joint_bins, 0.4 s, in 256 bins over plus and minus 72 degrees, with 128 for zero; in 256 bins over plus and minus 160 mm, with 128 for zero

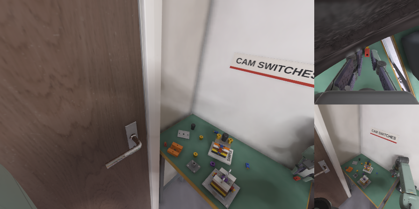R joints 70 93 -84 83 -91 88 -123, 774 -289 40, 16 -3 -99, -69 -72 -9, 19. Torso joints 618. Base. Camera 231 48 548, 70 46 -55, 54 -84 0

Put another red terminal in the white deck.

127 127 125 127 127 128 126 40 128 128 128 128
